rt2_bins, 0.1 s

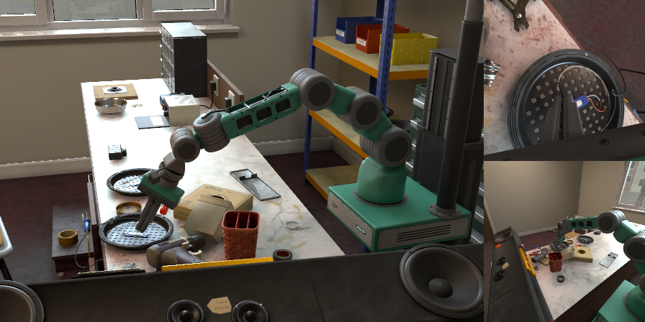R 779 -20 45, 45 -11 -89, 74 -50 44, 2. Camera 1007 1463 830, -30 -88 -37, -95 32 1

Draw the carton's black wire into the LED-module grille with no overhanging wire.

0 128 128 128 128 128 128 244
